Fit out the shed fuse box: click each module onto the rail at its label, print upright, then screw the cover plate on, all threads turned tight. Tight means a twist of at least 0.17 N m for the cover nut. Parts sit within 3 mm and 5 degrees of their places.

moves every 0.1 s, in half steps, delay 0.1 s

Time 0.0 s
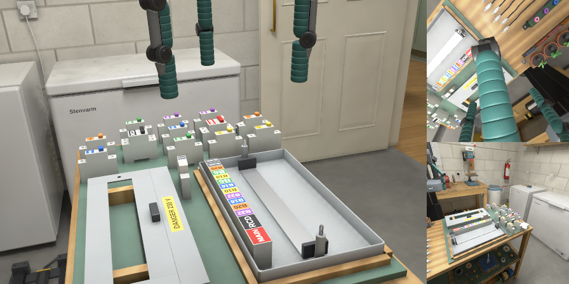C524 R503525350500600500526500403128e451441323

hold
B500503500
B500509500
B500519500
B500528500
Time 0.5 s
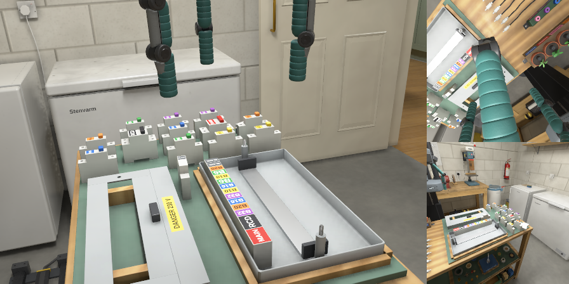C524 R502525353500600500526500403128e450441327

B500537500
B500545500
B500552499
B500558499
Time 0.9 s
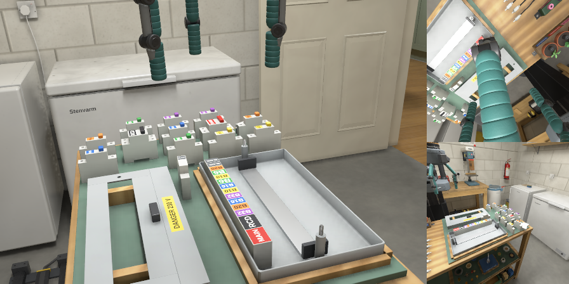C524 R497525371500600500526500403128e445441345

B500563500
B499566500
B499568500
B500568499
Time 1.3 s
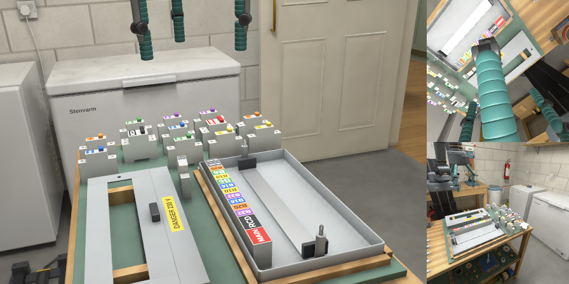C524 R489525399500600500526500403128e437441373

B500568499
B500566500
B500564500
B499559500
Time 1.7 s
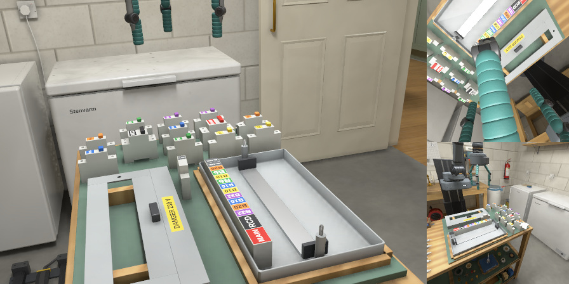C524 R482525427500600499526499403128e430441401

B499554500
B500547500
B500539499
B500531499
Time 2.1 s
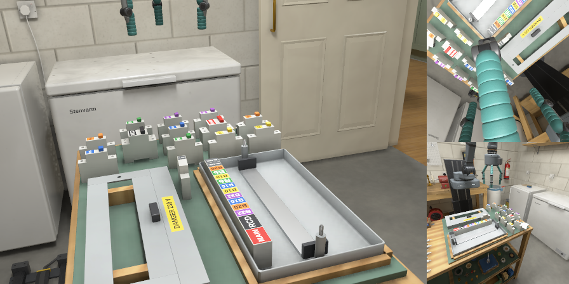C524 R477525448500600499526499403128e424441421

B500523500
B500513500
hold
hold
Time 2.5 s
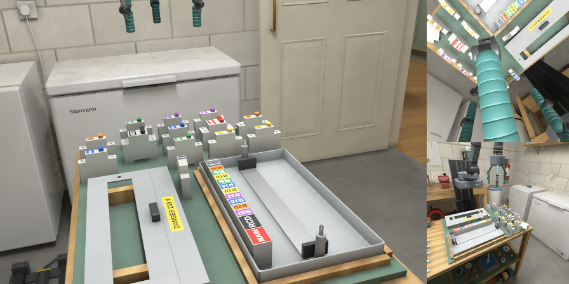C524 R475525454500600499526499403128e423441428

hold
hold
hold
R503500490497508506460
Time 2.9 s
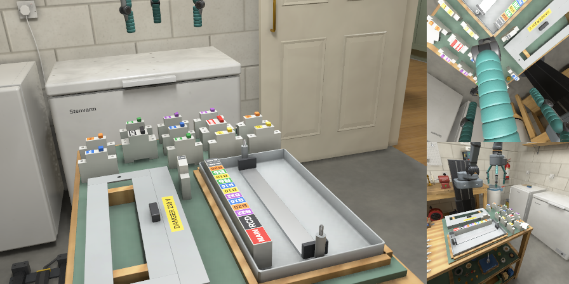C524 R475525454500600500526500403128e423441427

R508502475494518511460
R511506465492524515460
R512510461491526517460
R512514461491528519460
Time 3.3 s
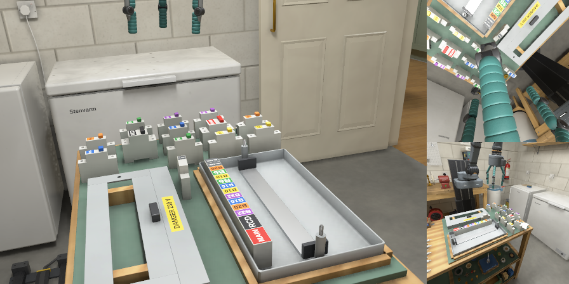C524 R477526447489599495510496401108e431444427

R512520461491528519460
R512530461491528519467
R512540461489528519500
R512552463489528519500
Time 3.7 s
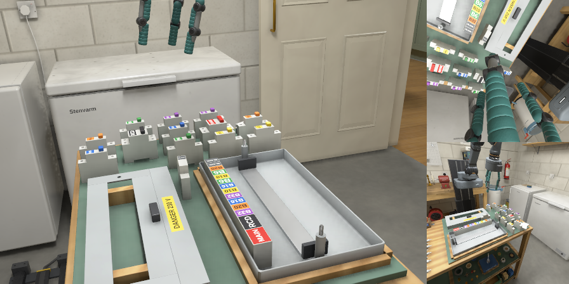C524 R480533438473596492489489401071e444452426

R509564465491524517500
R509572469494520513500
R508576477495516509500
R506580485495512505500
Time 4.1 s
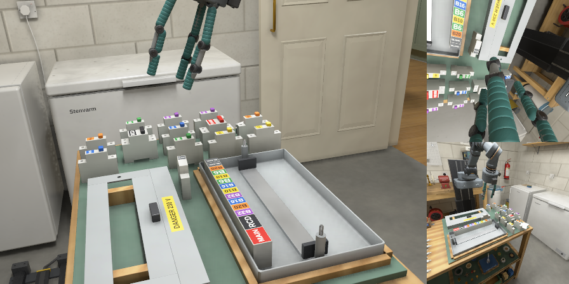C524 R481548432461592492475481405066e455462424

R505582491497510504500
R503582494500506502500
R503580494500502500500
R502570498
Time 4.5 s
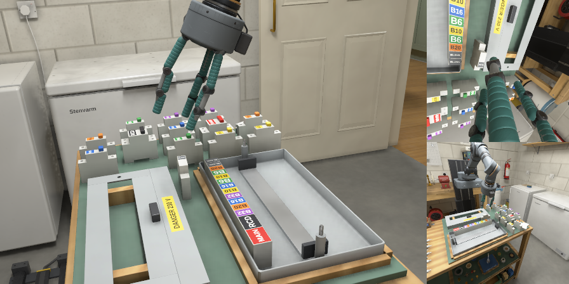C524 R482566430458590492471479407066e462471424

R502558500
R500532502500500498500
R500508500
hold
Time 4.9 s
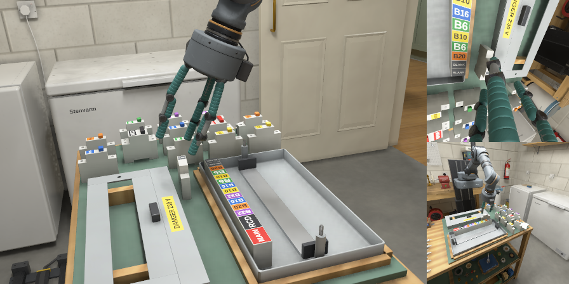C524 R482574430458590492471479407066e464475425

hold
hold
hold
R496512499
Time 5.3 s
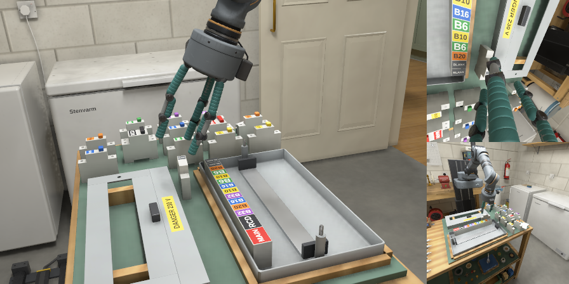C524 R482574430458591493471479407066e464475424

R490526498
R486534498500502500500
R486534496
R488532496
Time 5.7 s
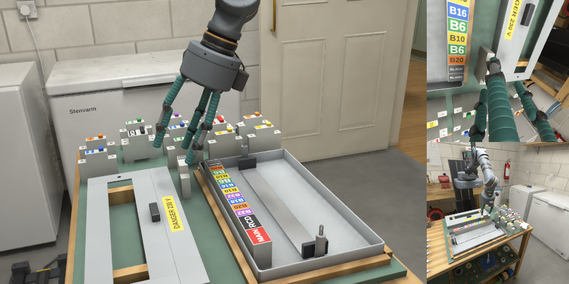C524 R479581429458591493470479407066e464477425

R490526498
R494516499
R498506500
hold
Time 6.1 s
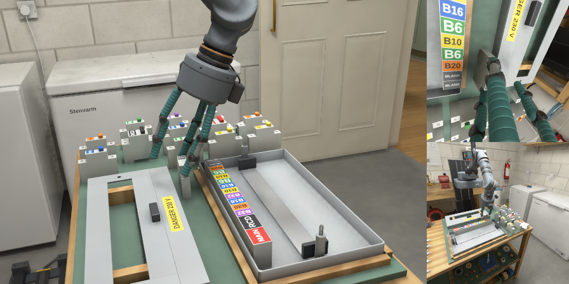C524 R478585429458591493470479407066e465478425

hold
R500500500500500500477
R500500500
hold
hold
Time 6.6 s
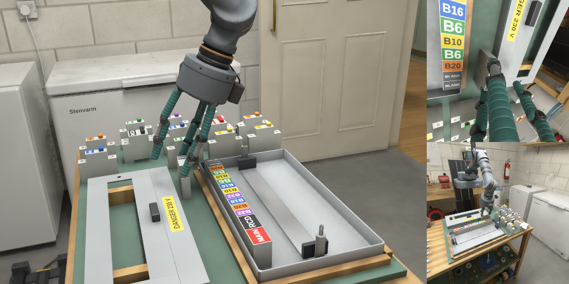C524 R478585429458591493470479407054e465478425

hold
hold
hold
hold
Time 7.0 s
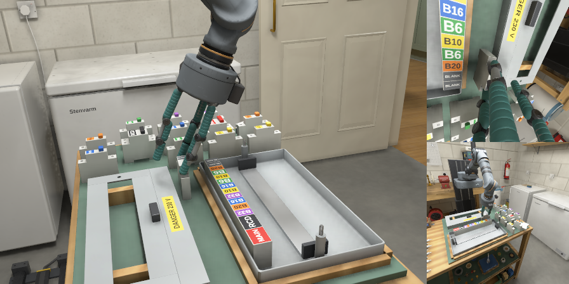C524 R478585429458591493470479407052e465478425

hold
hold
R504474501500496500500
R510448500500488500500
R527438498500466500500
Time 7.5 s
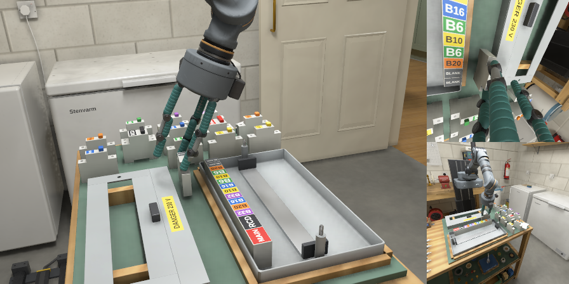C524 R479579429459591491474479406052e463475425

R543446496498444500500
R555462498498434502500
R559476499498432502500
R559486497500430500500
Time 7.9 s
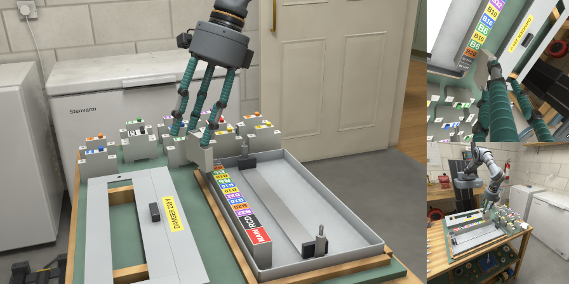C524 R490570428467591474519479404052e464478430

R557492497500430500500
R559496497500430500500
R559500499498432498500
R559502501500432498500
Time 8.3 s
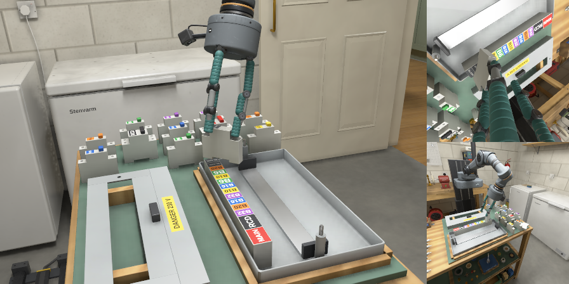C524 R503569428484590460564479426052e464481435

R559504501500432498500
R559512499500434498500
R557522501500438500500
R540536500500456500500
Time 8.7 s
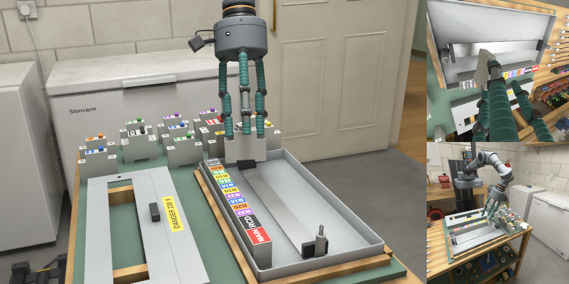C524 R515571428505590458592479466052e463480436

R524542502500474498500
R510528502500488498500
R502510500
R498500500502500500500
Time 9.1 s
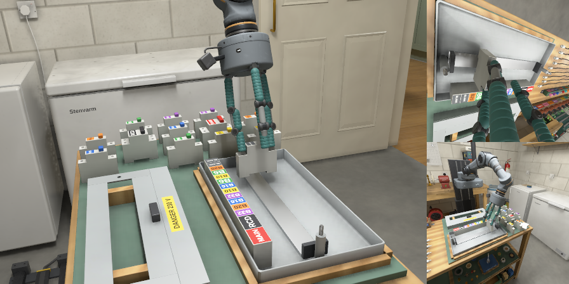C524 R519578428511590459595479478052e464482436

hold
hold
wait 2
R502500498
hold
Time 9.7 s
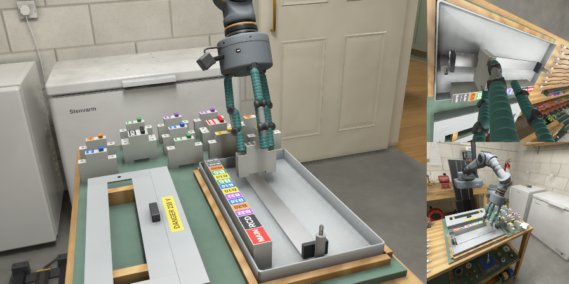C524 R518577428511591459595479478052e464482436

R500500498
hold
hold
hold
B500502500
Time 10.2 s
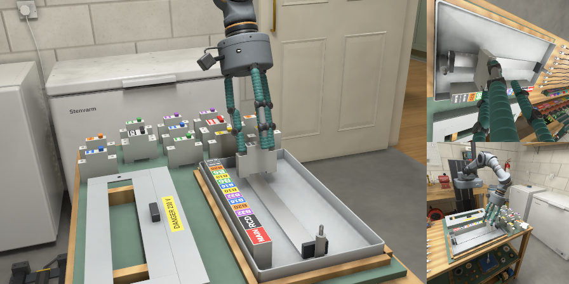C524 R519577428511591459595479478052e464482435

B500508500
B500513500
B500511500
hold
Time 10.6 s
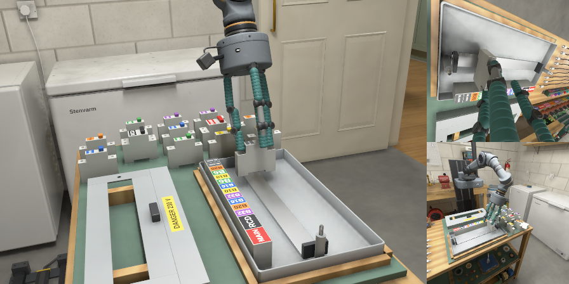C524 R518577431511591459595479478052e463482439

hold
hold
hold
hold
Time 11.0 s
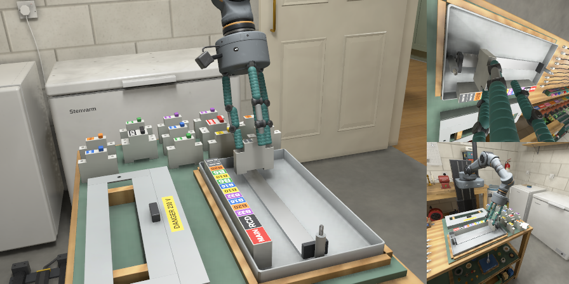C524 R518577431510591459595479478052e463482439

hold
hold
hold
hold
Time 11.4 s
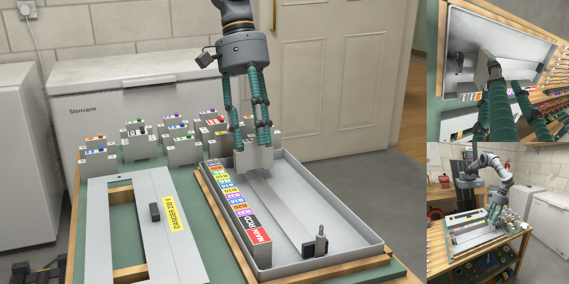C524 R518577432511591459595479478052e463482439

R498514510
R497526518
R498530516498500500500
R499526508
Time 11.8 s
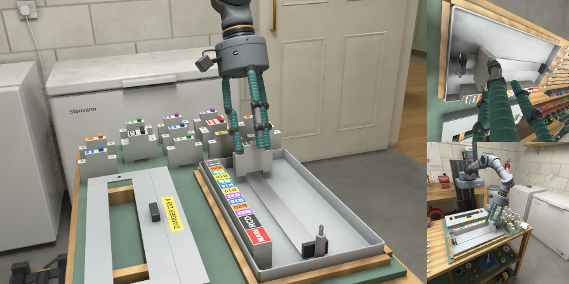C524 R517581434510591459595479478052e463486442

R500524502
R500524500
R500526500
hold
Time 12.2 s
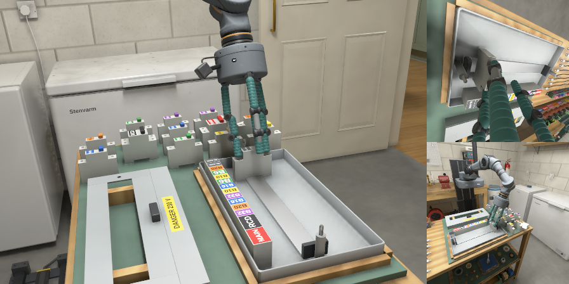C524 R517583434511590459595478478052e463488442

R500524498
hold
R500522498502500502514
R500512500500500500500
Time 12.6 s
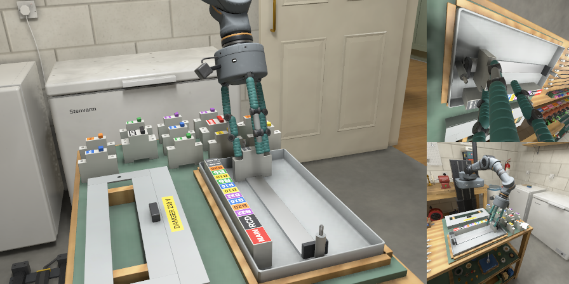C524 R517583435511590458595478478053e464488442

R498494502
R491474505
R476456509
R443460518
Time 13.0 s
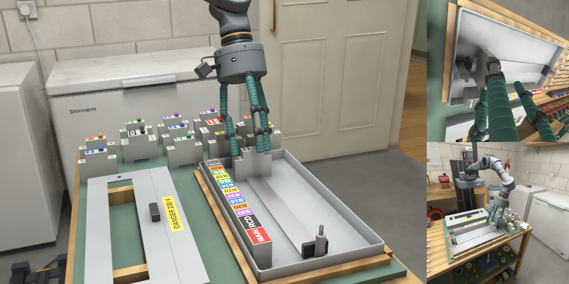C524 R516580435511590458595478478066e461482442

R413474529
R400490533
R396498535
R396500533500500502500
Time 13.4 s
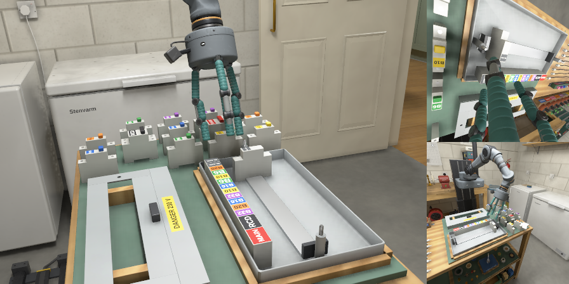C524 R497576441512590459595478479066e450468448

R396500533
R396502533500500502500
R396502535
R398500535
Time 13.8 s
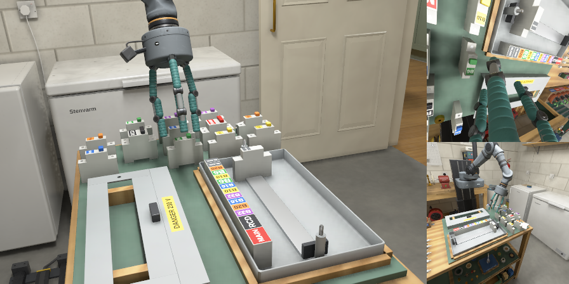C524 R475576449512590459595477479066e438461455

R398500533
R398502535
R398502535
R396502535501498504500
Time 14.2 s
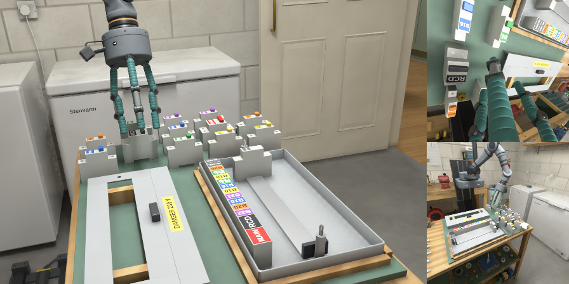C524 R452576457512590459595477479066e425457463

R398500533
R413500527500500502500
R434500522
R464502513
